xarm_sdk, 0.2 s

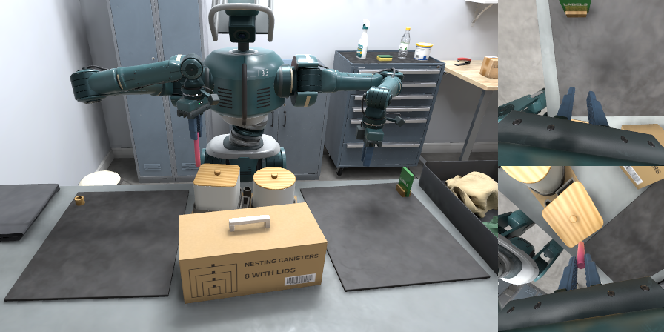R 264 -153 250, -1 -1 -100, 86 -50 0, 15. L 279 390 157, 1 -1 -100, 99 -15 1, 24. Base. Camera 1255 -32 696, -87 4 -49, 4 100 0
right.set_servo_cartesian([264.2, -152.9, 249.9, -180.0, 0.9, 59.9])
right.set_gripper_position(114)
left.set_servo_cartesian([278.9, 390.4, 157.3, 179.6, 0.5, 81.2])
left.set_gripper_position(183)
base.move(0.0, 0.0, 0.0)

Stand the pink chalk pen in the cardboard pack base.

right.set_servo_cartesian([262.3, -95.5, 252.9, -180.0, 0.9, 59.9])
right.set_gripper_position(61)
left.set_servo_cartesian([271.3, 446.4, 151.3, 180.0, 0.2, 85.2])
base.move(0.0, 0.1, 0.0)
